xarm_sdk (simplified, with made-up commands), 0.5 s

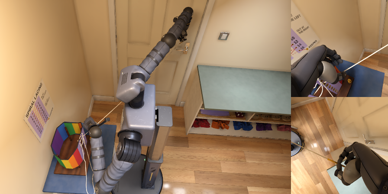R -269 -680 604, -32 55 -77, 37 -68 -63, 0, tips 18 37 106, 20 51 108, 7 44 68, -10 41 60, -21 41 55. L 329 -88 311, -7 -34 -94, -72 66 -19, 26, tips 15 -26 125, 21 -67 125, 4 -68 125, -13 -68 122, -28 -70 109. Base. Camera 46 649 1600, -4 -61 -79, -100 -3 7
right.set_servo_cartesian([-269.1, -679.8, 604.3, -140.7, 0.7, 29.4])
right.set_gripper_position(0)
right.move_thumb(17.8, 37.4, 106.4)
right.move_index(19.6, 51.5, 108.3)
right.move_middle(6.8, 44.2, 67.7)
right.move_ring(-10.0, 41.2, 60.0)
right.move_little(-21.2, 40.5, 54.7)
left.set_servo_cartesian([328.7, -88.3, 311.5, -168.5, -16.9, -135.8])
left.set_gripper_position(233)
left.move_thumb(15.0, -26.1, 124.5)
left.move_index(20.8, -67.1, 125.1)
left.move_middle(4.3, -67.8, 125.0)
left.move_ring(-12.9, -67.5, 121.9)
left.move_little(-27.6, -70.2, 109.4)
base.move(0.0, 0.0, 0.0)

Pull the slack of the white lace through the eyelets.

right.set_servo_cartesian([-268.9, -679.6, 604.4, -140.7, 0.7, 29.4])
right.move_thumb(17.8, 39.5, 106.1)
right.move_index(20.1, 48.5, 106.3)
right.move_middle(6.8, 44.2, 67.8)
right.move_ring(-10.1, 41.2, 59.8)
right.move_little(-20.7, 40.6, 54.9)
left.set_servo_cartesian([327.9, -94.1, 291.3, -169.1, -16.8, -135.6])
left.set_gripper_position(232)
left.move_thumb(15.1, -26.5, 125.0)
left.move_middle(4.1, -68.4, 125.1)
left.move_little(-27.4, -70.9, 109.4)
base.move(-0.1, 0.0, 0.0)
